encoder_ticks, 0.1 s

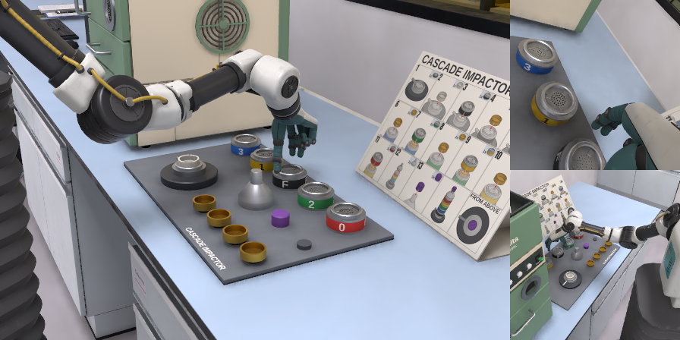R joints 25 30 72 39 -63 -19, 547 -445 68, -1 1 -100, 99 14 -1, 86, tips 15 -4 125, 24 97 126, 6 97 125, -10 40 66, -22 39 60. Torso joints 417. Base. Camera -551 -1095 581, 77 51 -39, 56 -83 0
2329,2395,2863,2496,1327,1831,86,15,-4,125,24,97,126,6,97,125,-10,40,66,-22,39,60,417,0,0,2048

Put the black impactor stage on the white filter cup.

2339,2392,2837,2497,1341,1815,86,15,-4,125,24,97,126,6,97,125,-10,40,66,-21,39,60,417,0,0,2048
